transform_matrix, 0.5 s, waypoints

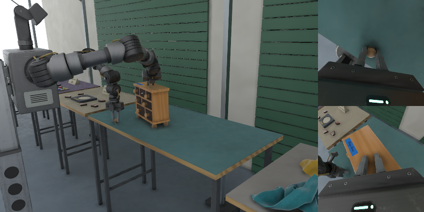R 719 -36 257, 33 70 -63, 91 -42 1, 22. L 519 93 21, 0 1 -100, 59 -81 0, 25. Base. Camera -131 -1437 574, 52 81 -27, 83 -55 -3
right matrix: 0.262 0.907 0.330 0.719 0.573 -0.421 0.703 -0.036 0.776 0.005 -0.630 0.257; gripper: 0.022
left matrix: 0.810 0.586 0.005 0.519 0.586 -0.811 0.007 0.093 0.008 -0.003 -1.000 0.021; gripper: 0.025
base: 0.000 0.000 0.000

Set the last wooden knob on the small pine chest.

right matrix: 0.269 0.907 0.325 0.719 0.583 -0.422 0.694 -0.036 0.767 0.003 -0.642 0.249
left matrix: 0.738 0.674 0.003 0.513 0.672 -0.736 -0.084 0.114 -0.054 0.064 -0.996 0.051; gripper: 0.000
